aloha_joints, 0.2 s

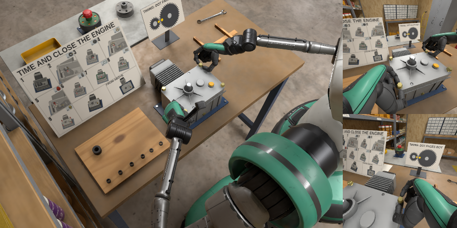R joints 33 45 -51 98 50 -40 53, 514 -94 1003, -2 57 -82, 100 1 -1, 11, tips 17 28 107, 18 66 108, 6 44 74, -10 40 66, -21 39 60. L joints 12 57 -44 124 31 -40 71, 388 87 1003, -1 -57 -82, -100 1 1, 11, tips 18 -29 106, 17 -66 108, 6 -43 74, -10 -40 66, -22 -39 59. Torso joints 436. Base. Camera 5 471 1926, 39 -32 -87, -63 -78 0
[0.211, 0.999, -0.776, 2.165, 0.543, -0.694, 1.242, 0.11, 0.018, -0.029, 0.106, 0.017, -0.066, 0.108, 0.006, -0.043, 0.074, -0.010, -0.040, 0.066, -0.022, -0.039, 0.059, 0.581, 0.785, -0.895, 1.713, 0.875, -0.695, 0.929, 0.12, 0.017, 0.028, 0.107, 0.018, 0.066, 0.108, 0.006, 0.044, 0.074, -0.010, 0.040, 0.066, -0.021, 0.039, 0.060, 0.436, 0.000, 0.000, 0.000]

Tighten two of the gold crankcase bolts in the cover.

[0.032, 0.833, -0.676, 2.246, 0.117, -0.951, 1.590, 0.12, 0.018, -0.030, 0.106, 0.018, -0.066, 0.108, 0.006, -0.043, 0.074, -0.010, -0.040, 0.066, -0.021, -0.039, 0.059, 0.716, 0.765, -0.961, 1.519, 1.421, -0.729, 0.281, 0.12, 0.017, 0.028, 0.107, 0.018, 0.066, 0.108, 0.006, 0.044, 0.074, -0.010, 0.040, 0.066, -0.021, 0.039, 0.060, 0.436, 0.000, 0.000, 0.000]
